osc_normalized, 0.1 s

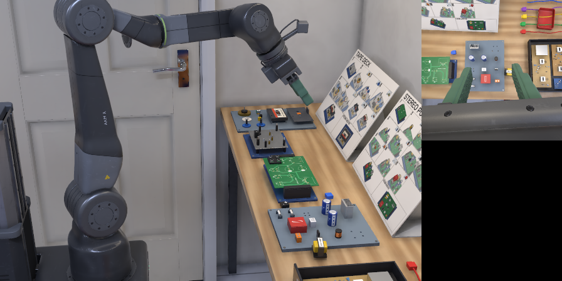R 559 108 1218, 58 4 -82, 7 -100 0, 56. Base. Camera 201 -1219 1728, 9 90 -42, 99 -11 -1

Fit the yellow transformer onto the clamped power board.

[0.000, 0.001, -0.058, 0.000, 0.000, 0.000, -0.02, 0.000, 0.000, 0.000]
